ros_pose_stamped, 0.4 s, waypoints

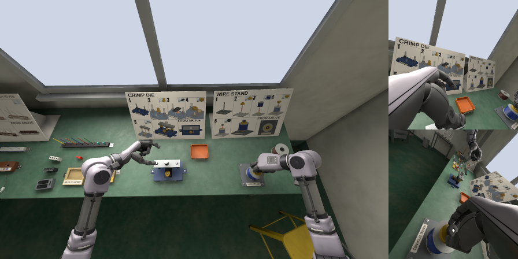R 397 -317 120, -1 -1 -100, 22 98 -1, 22, tips 14 27 124, 22 64 126, 5 66 126, -12 43 56, -28 40 51. L 440 172 232, -7 -82 -57, -100 9 0, 37, tips 15 -11 125, 24 -81 126, 5 -44 74, -11 -40 66, -27 -38 59. Base. Head 0 62. Camera 224 0 872, 47 0 -88, 0 -100 0
right_pose: {position: {x: 0.3973, y: -0.3174, z: 0.1195}, orientation: {x: -0.111, y: -0.994, z: 0.005, w: 0.003}}
right_gripper: {position: 0.0225}
right_thumb: {thumb_x: 0.0143, thumb_y: 0.0271, thumb_z: 0.1243}
right_index: {index_x: 0.0219, index_y: 0.0637, index_z: 0.1257}
right_middle: {middle_x: 0.0050, middle_y: 0.0655, middle_z: 0.1255}
right_ring: {ring_x: -0.0118, ring_y: 0.0427, ring_z: 0.0558}
right_little: {little_x: -0.0277, little_y: 0.0401, little_z: 0.0506}
left_pose: {position: {x: 0.4401, y: 0.1722, z: 0.2321}, orientation: {x: 0.599, y: -0.653, z: 0.312, w: 0.342}}
left_gripper: {position: 0.0367}
left_thumb: {thumb_x: 0.0151, thumb_y: -0.0107, thumb_z: 0.1247}
left_index: {index_x: 0.0236, index_y: -0.0811, index_z: 0.1257}
left_middle: {middle_x: 0.0050, middle_y: -0.0437, middle_z: 0.0741}
left_ring: {ring_x: -0.0113, ring_y: -0.0399, ring_z: 0.0662}
left_little: {little_x: -0.0271, little_y: -0.0377, little_z: 0.0594}
base: {forward: 0.0000, left: 0.0000, turn_left: 0.000}
head: {pan: 0.001, tilt: 1.082}

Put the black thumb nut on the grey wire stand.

right_pose: {position: {x: 0.4003, y: -0.3149, z: 0.1192}, orientation: {x: -0.537, y: -0.844, z: 0.002, w: 0.001}}
right_gripper: {position: 0.0204}
right_thumb: {thumb_x: 0.0143, thumb_y: 0.0275, thumb_z: 0.1241}
right_index: {index_x: 0.0219, index_y: 0.0620, index_z: 0.1254}
right_middle: {middle_x: 0.0050, middle_y: 0.0635, middle_z: 0.1256}
right_ring: {ring_x: -0.0116, ring_y: 0.0423, ring_z: 0.0562}
right_little: {little_x: -0.0274, little_y: 0.0398, little_z: 0.0509}
left_pose: {position: {x: 0.4406, y: 0.1723, z: 0.2322}, orientation: {x: 0.599, y: -0.653, z: 0.312, w: 0.341}}
left_gripper: {position: 0.0364}
left_thumb: {thumb_x: 0.0152, thumb_y: -0.0108, thumb_z: 0.1247}
left_index: {index_x: 0.0240, index_y: -0.0807, index_z: 0.1255}
left_middle: {middle_x: 0.0050, middle_y: -0.0437, middle_z: 0.0742}
left_ring: {ring_x: -0.0114, ring_y: -0.0400, ring_z: 0.0656}
left_little: {little_x: -0.0271, little_y: -0.0377, little_z: 0.0595}
base: {forward: 0.0000, left: -0.0001, turn_left: 0.000}
